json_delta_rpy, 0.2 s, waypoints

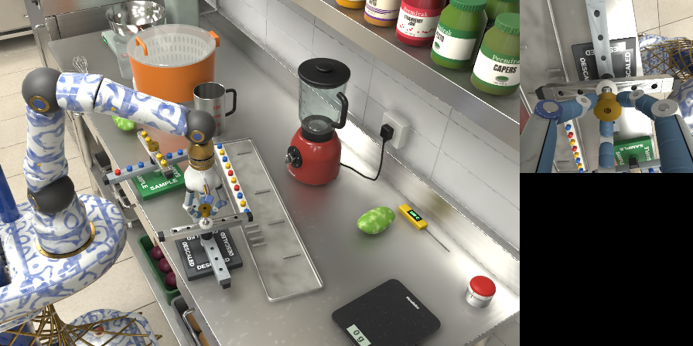R 381 -239 180, 1 0 -100, -70 72 0, 27, tips 0 -19 146, 19 11 146, -19 11 146. Base. Camera 27 -1113 1107, 38 65 -65, 87 -49 2

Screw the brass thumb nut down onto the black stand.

{"arm": {"position": {"x": 1.3, "y": 1.5, "z": -10.3}, "rotation": {"roll": -0.3, "pitch": 0.5, "yaw": 0.3}, "grip": 0.08, "thumb": {"thumb_x": 0.0, "thumb_y": 17.0, "thumb_z": -8.0}, "index": {"index_x": -19.3, "index_y": -12.5, "index_z": -11.0}, "middle": {"middle_x": 19.5, "middle_y": -12.6, "middle_z": -11.0}}, "base": {"forward": 0.0, "left": 0.2, "turn_left": 0.0}}
